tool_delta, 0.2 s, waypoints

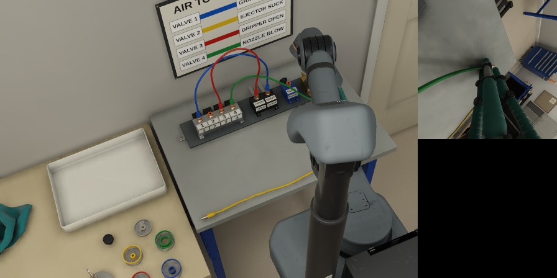R 285 1382 1020, 46 82 -35, 85 -29 44, 23. Base. Camera 1403, -10 81 57, 99 13 0

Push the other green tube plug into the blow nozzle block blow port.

R501501502500500500490
